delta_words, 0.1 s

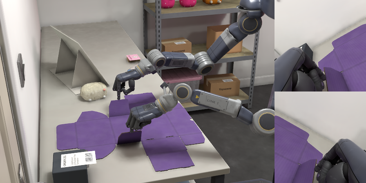R -100 714 1518, -32 93 -20, -93 -35 -14, 0, tips 21 44 80, 17 50 125, 6 43 74, -10 40 66, -23 39 59. L -37 715 1225, -38 92 6, 90 35 25, 0, tips 21 -44 80, 17 -49 125, 6 -43 75, -10 -40 66, -22 -39 60. Base. Camera 792, -1 41 91, 100 3 0

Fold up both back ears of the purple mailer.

R right 6 down 3 near 28 tipaway 1t500500500i501495498m500500500r500500500l500500500 L left 6 down 3 away 29 tipnear 1 cw 1 tipright 1t500500500i501506498m500501500r500500500l500500500 B500500500
